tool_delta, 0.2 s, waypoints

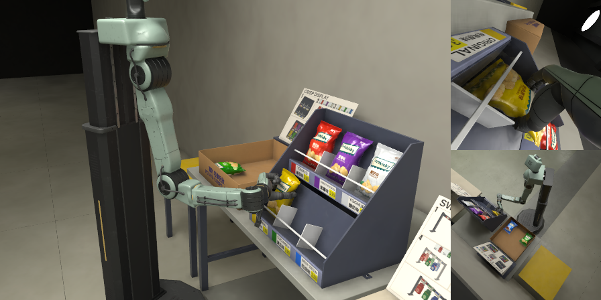R 222 662 1422, 86 22 46, -46 -6 89, 73, tips 20 10 148, 30 102 151, 8 103 150, -13 49 78. Base. Camera 1562, 0 33 94, 100 1 0

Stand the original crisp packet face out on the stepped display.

R499500498500500500523t500485501i500515500m500515500r500500502 B500500500
